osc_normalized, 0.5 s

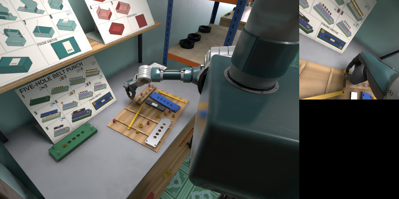R 454 -449 83, 1 0 -100, 86 -51 0, 3, tips 15 32 124, 16 57 126, 6 44 64, -10 41 57, -22 41 52. Base. Camera 141 264 736, 20 -73 -66, -96 -29 3

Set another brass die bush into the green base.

[0.341, 0.658, 0.016, 0.067, -0.050, 0.083, 1.00, 0.000, 0.000, 0.000, 0.000, 0.000, 0.000, 0.000, 0.000, 0.000, -0.005, 0.009, -0.009, 0.000, 0.000, 0.000, 0.000, 0.000, 0.000]
